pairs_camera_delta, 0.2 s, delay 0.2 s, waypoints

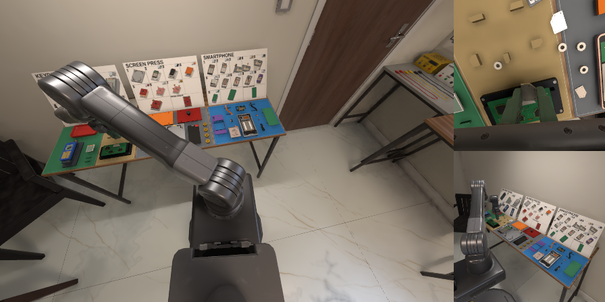R -606 -84 827, -1 52 85, 100 -2 2, 21. Base. Camera 1514, 0 -52 -85

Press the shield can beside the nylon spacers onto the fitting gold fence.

position x=+8 y=+19 z=-11 rotation rx=-0.1 ry=-18.4 rz=-30.8 grip=-9 | base forward=+1 left=+0 turn_left=+0.0
